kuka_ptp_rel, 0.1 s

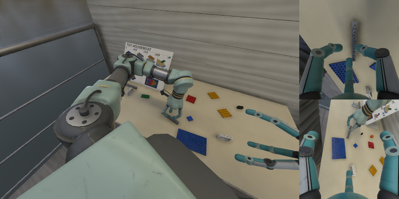R joints 53 41 -32 126 -104 93 -135, 387 -62 258, -4 82 -56, 100 3 -2, 142, tips 0 -82 147, 71 41 147, -71 41 147. L joints 78 49 -88 119 -127 109 69, 391 222 61, -14 -1 -99, 81 57 -13, 36, tips 0 26 147, 22 -13 147, -22 -13 147. Torso joints 283. Base. Camera 78 59 576, 44 49 -75, 75 -67 0

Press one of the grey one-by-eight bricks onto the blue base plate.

L: PTP_REL {A1 -0.03, A2 0.33, A3 -0.45, A4 0.60, A5 -0.60, A6 -1.33, A7 -2.80}
L: GRIP(35.9)
